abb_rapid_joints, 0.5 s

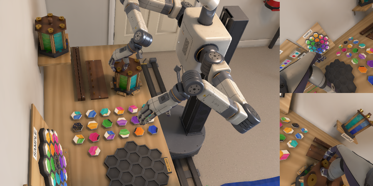R joints 107 7 -97 104 70 -92 107, 494 67 163, 0 -1 -100, 99 -17 0, 31, tips 16 25 124, 24 71 125, 6 71 125, -10 40 65, -21 39 59. L joints 86 93 -50 105 92 -89 13, 429 499 308, 0 0 -100, -100 0 0, 96, tips 15 12 123, 21 -106 124, 4 -106 125, -13 -107 122, -28 -104 102. Torso joints 624. Base. Camera 723 1140 1197, -22 -64 -74, -97 21 11
T_ROB_R: MoveAbsJ [106.8,7.0,-97.1,103.9,69.6,-91.9,106.5], vmax, fine, tool0;
T_ROB_R: g_MoveTo 31.0;
T_ROB_R: Set_thumb [15.5,24.9,123.8];
T_ROB_R: Set_index [23.6,71.2,125.0];
T_ROB_R: Set_middle [6.2,70.7,124.7];
T_ROB_R: Set_ring [-10.1,40.3,65.1];
T_ROB_R: Set_little [-21.2,39.2,58.9];
T_ROB_L: MoveAbsJ [86.2,93.1,-50.0,105.1,91.8,-88.7,12.8], vmax, fine, tool0;
T_ROB_L: g_MoveTo 96.0;
T_ROB_L: Set_thumb [15.1,12.0,123.1];
T_ROB_L: Set_index [21.1,-105.7,124.2];
T_ROB_L: Set_middle [4.0,-106.2,125.3];
T_ROB_L: Set_ring [-12.5,-106.9,121.5];
T_ROB_L: Set_little [-28.1,-104.4,102.2];
Set_torso [624.4];
Set_base [0.0,0.0,0.0];

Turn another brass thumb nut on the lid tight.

T_ROB_R: MoveAbsJ [100.6,22.9,-92.8,107.1,77.3,-58.2,39.7], vmax, fine, tool0;
T_ROB_R: g_MoveTo 35.2;
T_ROB_R: Set_thumb [15.2,21.8,124.2];
T_ROB_R: Set_index [23.6,71.2,126.0];
T_ROB_R: Set_middle [6.2,71.7,125.7];
T_ROB_R: Set_ring [-10.1,40.3,66.1];
T_ROB_R: Set_little [-21.2,39.2,59.9];
T_ROB_L: MoveAbsJ [86.1,93.1,-50.1,105.1,91.8,-88.6,12.7], vmax, fine, tool0;
